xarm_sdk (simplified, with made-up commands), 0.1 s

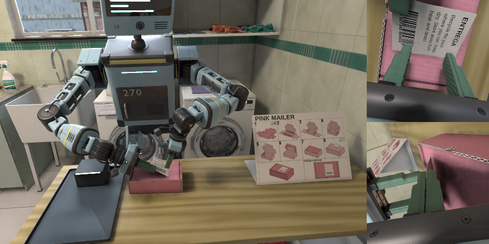R 508 59 889, 5 90 -44, -3 -44 -90, 0. L 468 121 891, -6 -34 -94, -100 6 4, 44. Base. Camera 1302 138 1440, -91 6 -40, 7 100 -2
right.set_servo_cartesian([507.6, 58.7, 888.6, -116.3, 0.4, -3.5])
right.set_gripper_position(0)
left.set_servo_cartesian([467.6, 120.9, 891.3, 177.7, -20.0, -92.9])
left.set_gripper_position(341)
base.move(0.0, 0.0, 0.0)

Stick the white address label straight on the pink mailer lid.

right.set_servo_cartesian([507.5, 57.2, 877.2, -116.3, 0.4, -3.6])
right.set_gripper_position(4)
left.set_servo_cartesian([466.9, 112.5, 879.1, 177.2, -20.3, -92.8])
base.move(0.0, 0.1, 0.0)
